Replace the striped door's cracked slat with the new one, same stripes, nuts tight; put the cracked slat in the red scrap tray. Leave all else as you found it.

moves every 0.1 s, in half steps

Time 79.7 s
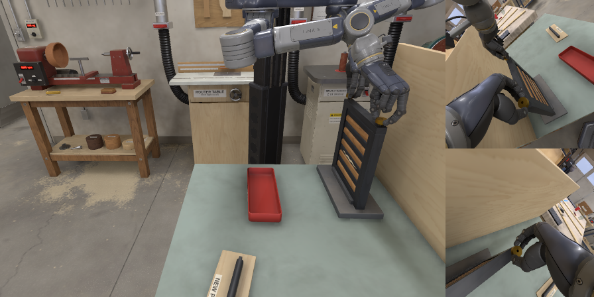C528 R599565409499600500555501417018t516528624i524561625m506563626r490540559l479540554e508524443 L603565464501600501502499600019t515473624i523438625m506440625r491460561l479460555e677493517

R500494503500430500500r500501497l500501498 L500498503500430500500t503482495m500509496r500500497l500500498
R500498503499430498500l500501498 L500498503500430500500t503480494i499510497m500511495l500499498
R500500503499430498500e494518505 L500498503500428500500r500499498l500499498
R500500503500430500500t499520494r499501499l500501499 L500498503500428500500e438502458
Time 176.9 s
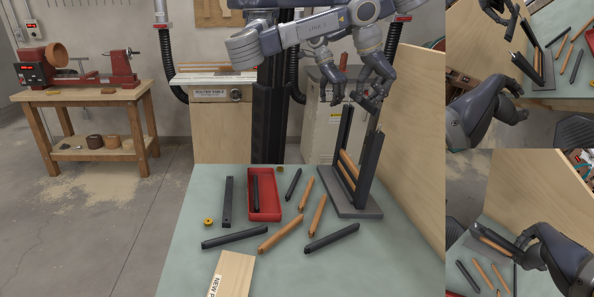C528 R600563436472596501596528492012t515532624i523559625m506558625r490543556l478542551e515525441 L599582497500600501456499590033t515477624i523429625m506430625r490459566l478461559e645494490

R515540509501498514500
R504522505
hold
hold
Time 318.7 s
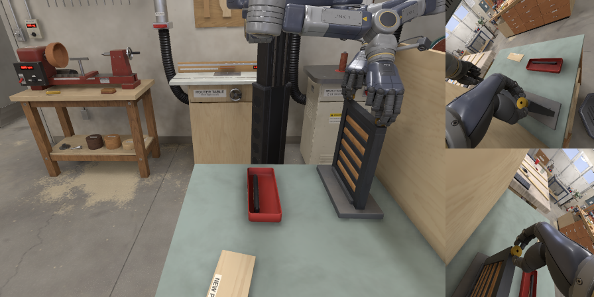C528 R599566409499600500485500401020t513527624i524562625m506561625r490543556l478541551e525505440 L603566464500600500570500572020t515474624i524439625m506438626r490458556l478458551e688498520

R503498503502458499500t500498500i500503500m500503500 L504500502503458500500t500503500i500498500m500498500
R501500504500440500500t500497500i500504500m500504500 L503500503502440499500t500504500i500497500m500497499e487506477
R500500503500428500500t500496500i500506500m500506500r500499502l500499501 L501500502500428500500t500505500i500492500m500492499r500501502l500501501e485538463
R500500503500420500500t501498500i500505500m500507500r500497503l501497503 L501500502500418500500t500501500i499492499m500493498r500501504l501503503
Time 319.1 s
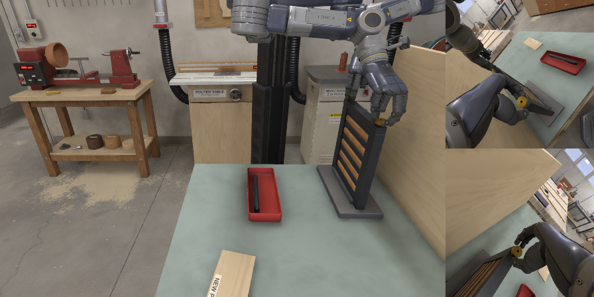C528 R599566409499600500519500402026t513524624i524566625m506565625r490543556l478541551e514505441 L603566464500600501541499591028t515477624i524435626m506434626r490458556l478458551e686499516

R500498503500416500500m501504500r500498506l501498505e439524516 L501500502500412500500m500495499l501502506
R498498501499416498500r500499504l500499503e451514516 L498498501499414498500i500499500m500499500r500501506l501502505
R497498500499420498500t501501500r500500503l500500502 L498498501499420498500t500499500m500501500l500500502
R498498501500422500500r500500502l500500502 L500500503502422499500r500501504l500500502e430496446
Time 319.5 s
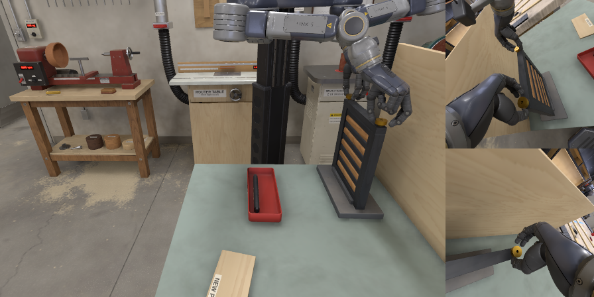C528 R599566409499600500578500437032t514523624i524570625m506570625r490540562l478539556e503510445 L603566464499600500473500596034t515478624i524429625m506428625r490460563l479461557e672498502

R500498503500424500500r500500502 L503500503502422499500m500501500r500500502e427486454
R501500504500422500500r500500502 L503500503500422500500t500499500r500500502
R501500504498416501500r500500502l501500502 L503500503500418500500l500500502e432492467
R501500504498410501500r500500502 L501500504502412499500r500500501e427478474
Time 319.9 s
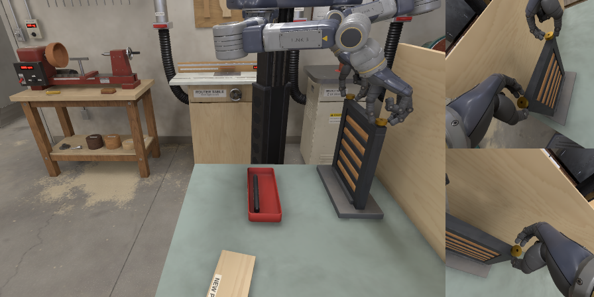C528 R599566409499600500600501491032t515523624i524570625m507570625r490540564l478539558e505520444 L604566464499600500423499564032t515477624i524429625m506429625r490460565l478461558e657497493

R499500506500406500500r500500502 L501498504502408499500e431472481
R499500506500406500500l500500501 L501498504500406500500l501500501e437472489
R501498504499418498500 L503498503498418501500e452478495
R502498506497436500500 L503498503500438500500e469490497
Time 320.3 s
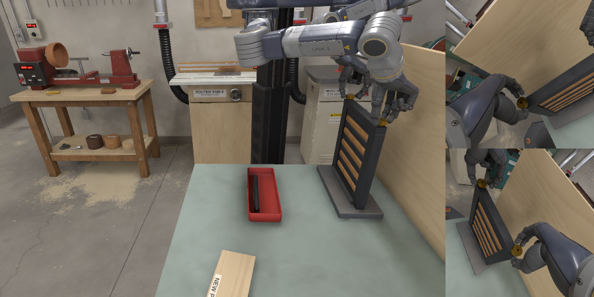C528 R599566409500600501583499555032t515523624i524570625m507570625r490540566l479539559e520523440 L603566464499600500400499502032t515477624i524429625m506429625r490460566l479461560e644491491

R501496504498462501500 L502498506500462500500
R501498504498484501500 Le492498499
hold
hold
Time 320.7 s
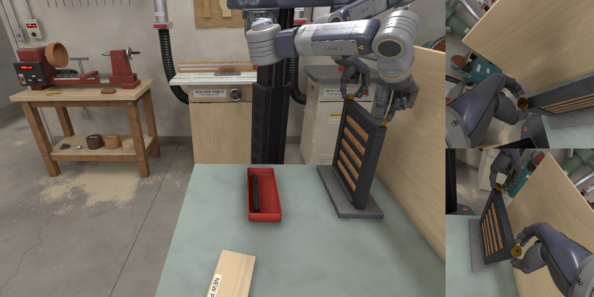C528 R599566409500600500572500569032t515523624i524570625m507570625r490540566l479539559e526522439 L604566464500600500401500485032t515477624i524429625m506429625r490460566l479461560e642490490

hold
L501500502
hold
L501500502
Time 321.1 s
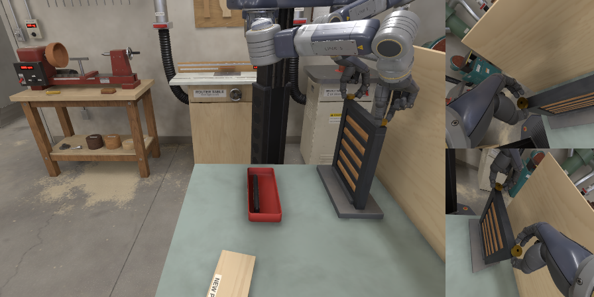C528 R599566409500600500572500569032t515523624i524570625m507570625r490540566l479539559e526522439 L604566464499600500401499485032t515477624i524429625m506429625r490460566l479461560e642490490

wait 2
Ri500499500 Lt500499500i500501500m500501500
Rt500505500i500495500m500495500 Lt500495500i500505500m500505500
R501498504
Ri500495500m500495500 Lt500495500i500505500m500505500
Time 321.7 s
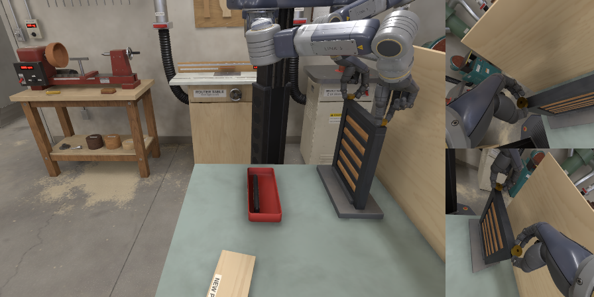C528 R599566409500600500572500569025t515526624i524566625m507567625r490540566l479539559e526522439 L603566464499600500401499485026t515474625i524433625m506433625r490460566l479461560e642490490

Rt500499500i500495500m500495500 Lt500501500i500505500m500505500
R501498504i500494500m500495500 L503498503t500501500i500505500m500505500
Rt501503499i499498499m500499499 Li500505500m500501500
Rt501513497i499496498m500497498r500500498l500501499 Li500506500
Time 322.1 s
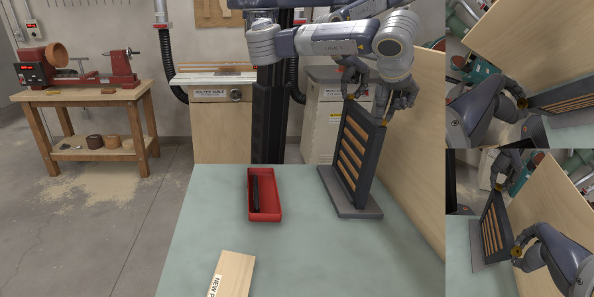C528 R599566410500600500572500569022t515525624i524563626m507563625r490540566l479539559e526522439 L604566464500600500401499485022t515475625i524439626m506437626r490460566l479461560e642490490

R498498501501504502500t502520494i498493497m499495497r500500497l501500497 L500498503500502500500i500506500
R500498503500518500500t502521494i499491497m499493497 L500498503500516500500t501493499i499502499m500503499l500500499
R501496504500536500500i498490497m499492497r500500497l501501497 L500500503500536500500t501488497i499504498m500506498r500500497l500500497
R501496504500558500500r500500497l501501497e444508510 L498500504500558500500t501486496i498505497m500507497
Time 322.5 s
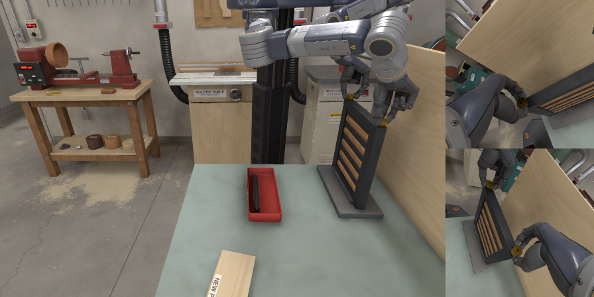C528 R599566409499600500584500554019t514529624i524564625m506563624r490540562l479540556e522523439 L604566464500600500400500504019t516473624i524440626m506438625r490460564l479461558e643489491

R503496503500576500500i498489497 L501498504500574500500t500485496i499507497r500500497l501500497e533492512
R501496502499582498500r500500497l500500498e431494517 L501498504500582500500i498508497m499507497r500500497l501499498
R501496502499584498500 L501498504500584500500t500484496i498509497m499508497l501499498
R501496502500584500500r500501497l500500498e451466516 L501498504500584500500t500482495i498510497m499509497r500500497l500500498e566510521
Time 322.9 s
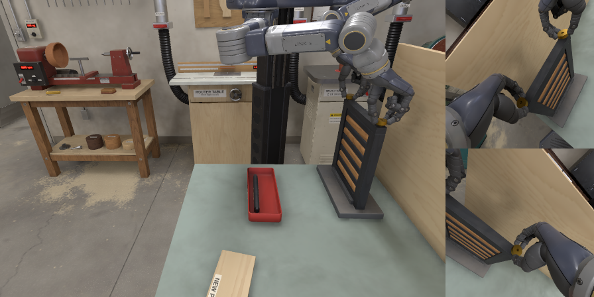C528 R599566409499600500600501495019t514530624i524564626m506563624r490540559l479540553e506522443 L603566464500600501421500561018t516472624i523439625m506438625r490460561l479460555e651486495

R501496502500584500500 L501500504498584501500t500480494i498511496m500510496r500500497l500500498e582538522
R503496500500580500500 L503498503498580501500t499481494l500500498e585538529
R504496502500578497500r499501499l500501499e500450503 L503498503498578501500r500499498l500499498
R501496502500578497500e515476496 L503498503500578500500r500499498l500499498
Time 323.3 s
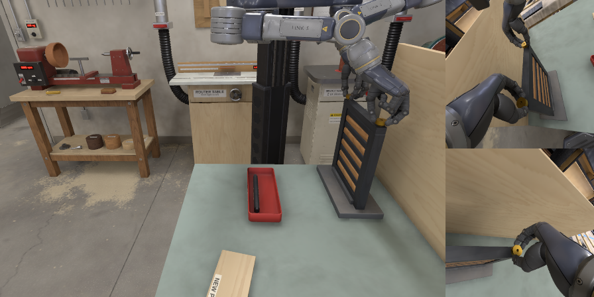C528 R599566409500600500580500440019t514529624i524563626m505562624r490541557l479541552e502510445 L603566464500600500470500595018t516472624i523440625m506438625r490460558l479459553e667492501

R501498502500580500500 L503498503500578500500
R503498500500582500500i498489496r500501499l500501499 L503498503498580501500e573512562
R503496500500584500500 L503498503498582501500t498481494r499499499l500499499
R501496502500582500500 L503498503500578500500
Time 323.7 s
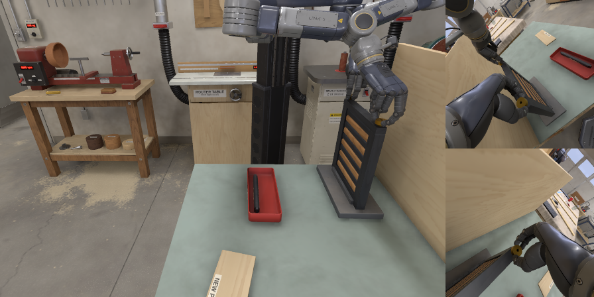C528 R599566409500600500531500405019t513529624i524563625m505562624r490542556l478542551e510505442 L603566464501600500530499595018t516472624i523440625m506438625r490459557l478458551e682494513

R501498502500576500500e570490485 L503498503501574502500e541516544
R500498500500568500500 L503498503500566503500r500498499
R500496500501556502500 L503498500500554503500
R501498502501540502500 L503498500500538503500
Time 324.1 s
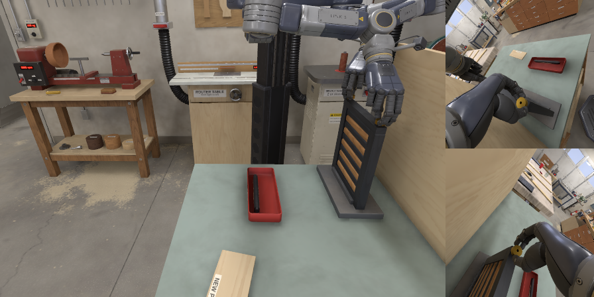C528 R599566409500600500486500401019t513529624i524563625m505562624r490542556l478542551e523504440 L602566464500600500569500572018t515472624i523440625m506438625r490457556l478458551e688499520

R501498502500520500500 L503498500498518501500
L502498499500504500500
Rt506519494m501494498r500501499
Rt506517495i498491497m501495498
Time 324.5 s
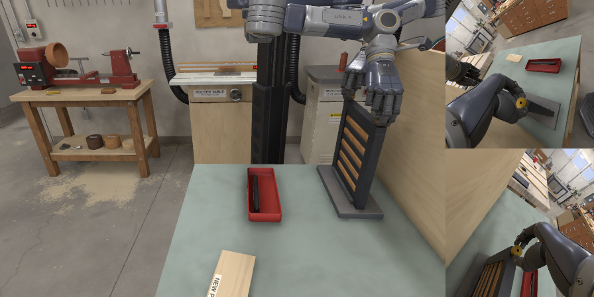C528 R599566409500600500480500402019t513529624i524563625m506562625r490543556l478542551e526505440 L602566465500600500573500569018t515472624i523440625m506438625r490457556l478458551e689501520

Rt503510498i499495499m500497499 Lt499488497i499506498m500506498
R500498500500494500500t500502500i500499500m499499500r500499500e498494501 L503498500500494500500t500498500i500501500m500501500e498490501
R501498502500484500500t499499500i500501500m499501500 L503498500500482500500t500501500i500499500m500499500e494478499
R500498503500470500500t499498500i500502500m500503500 L503498500500466500500t500502500i500498500m500498500
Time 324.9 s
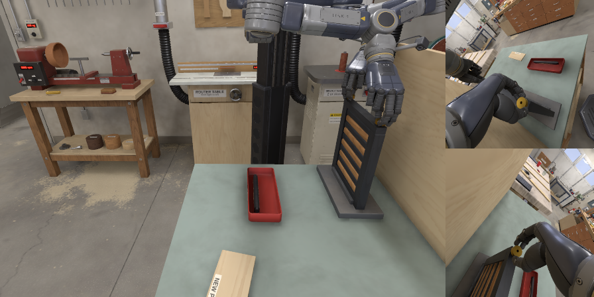C528 R599566409500600499489499401022t513526624i524564626m505564625r490542556l478542551e525504440 L603566464500600500566500575022t515474625i524438626m506436626r490457556l478458551e688499520

R500498503501452502500t500498500i500504500m500504500 L503500500503452500500t500503499i500497499m500497499e488482489
R500500503501436502500t500496500i500505500m500505500r500500502l500499501 L501500502502436499500t500505500i500492500m500494500r500501501l500501501e486526470
R500500503502426499500t501497500i500505500r500501504 L501500502500424500500t500503500i499492500m500494500r500501502e478538456
R500500503502416499500t502498500m501503500r500499505l500499504 L500500500498416501500t500501500i499493500m500496500r500502506l501502505
